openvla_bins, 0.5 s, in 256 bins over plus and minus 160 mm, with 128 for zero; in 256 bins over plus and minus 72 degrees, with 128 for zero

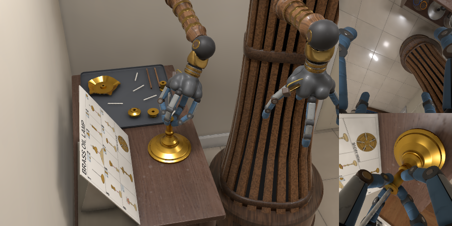R 4 26 1540, -40 89 20, 86 44 -24, 15, tips 0 -19 178, 29 0 177, -4 16 176, -30 0 177. L 406 13 1313, 1 77 64, -99 -9 12, 195, tips 0 110 179, 110 0 179, 0 -110 179, -110 0 179. Base. Camera 1134, 0 -77 -63

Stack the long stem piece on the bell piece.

128 128 128 128 128 128 33 128 115 132 133 128 127 125 143 134 123 128 127 128 128 128 128 128 128 255 128 128 128 128 128 128 128 128 128 128 128 128 128 128 128
